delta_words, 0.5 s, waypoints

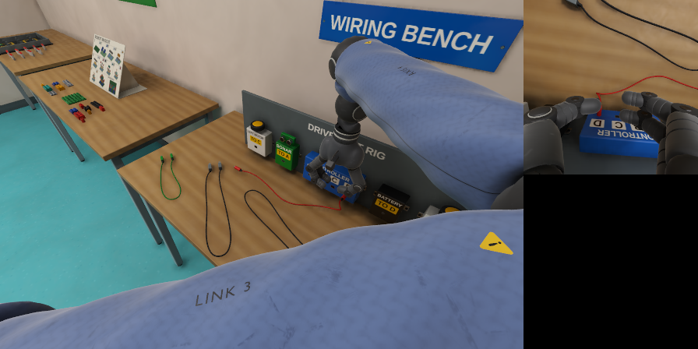R 201 515 504, 1 100 2, -78 0 62, 29, tips 0 -26 159, 15 25 160, -15 25 160. Base. Camera 648, -1 67 74, 100 1 0

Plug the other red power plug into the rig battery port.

R left 160 up 102 near 15 tipnear 1 ccw 32 tipleft 1 open 1t500500500i500500500m500501500 B500500500
